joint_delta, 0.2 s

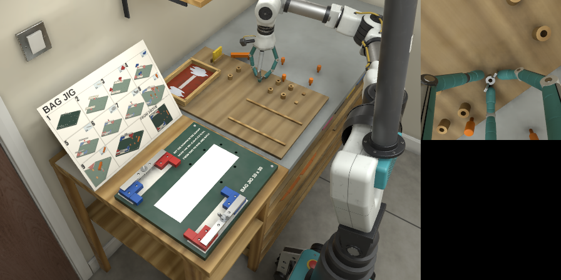R joints 96 75 -76 89 -92 98 -91, 551 -453 24, 0 0 -100, 25 -97 0, 24, tips 0 -19 200, 16 9 200, -16 9 200. Torso joints 194. Base. Camera 56 705 1004, 36 -57 -73, -85 -53 -1

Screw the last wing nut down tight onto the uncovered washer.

R499500500500500499500499t500502500i499499500m501499500 B500500500
